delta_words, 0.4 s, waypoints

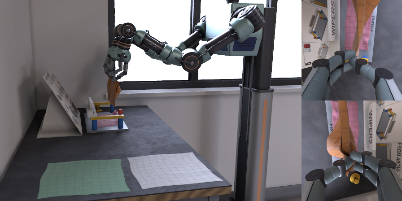R -204 190 1646, -19 95 -23, -94 -24 -22, 0, tips 0 -6 142, 12 5 143, -12 8 145. L -165 188 1476, -28 95 11, 94 25 21, 0, tips 0 3 145, 12 -2 145, -12 -3 146. Base. Camera 426, 0 19 98, 100 -1 0

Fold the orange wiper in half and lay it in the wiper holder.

R near 2 tipaway 0t500522485i500483491m500479490 L right 1 near 3 tipaway 0 open 1t500471480i500522487m500523487 B489478500
